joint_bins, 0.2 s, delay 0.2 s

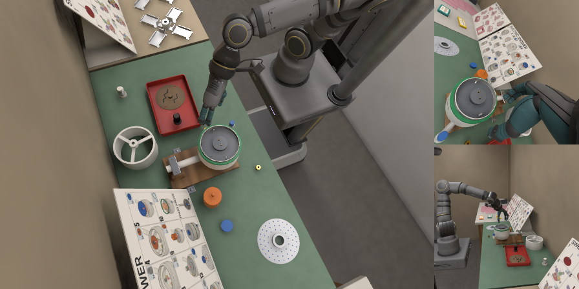R joints -113 25 -112 120 59 51 -64, 428 144 208, -1 0 -100, 80 60 0, 57, tips 13 4 105, 20 74 105, 6 74 105. Torso joints 500. Base. Camera 575 450 804, -19 -33 -92, -93 37 5

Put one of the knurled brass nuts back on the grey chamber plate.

157 103 175 144 152 80 107 182 128 128 128 128 128 128 128 128 128 128 128 128 128
